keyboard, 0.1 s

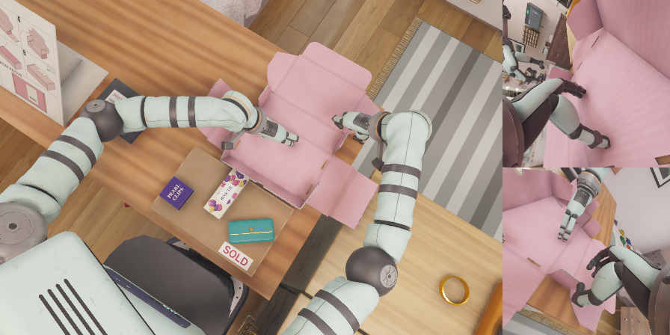R 260 890 321, 7 100 3, -77 3 64, 18, tips 14 18 91, 14 61 91, 5 36 62. L 87 964 335, 12 96 24, -95 4 31, 81, tips 12 11 101, 18 -89 104, 3 -90 105. Base. Camera 976, 2 97 25, 100 -2 0

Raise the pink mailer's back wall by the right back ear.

R> d1 L> x7 thumb 4 1 0
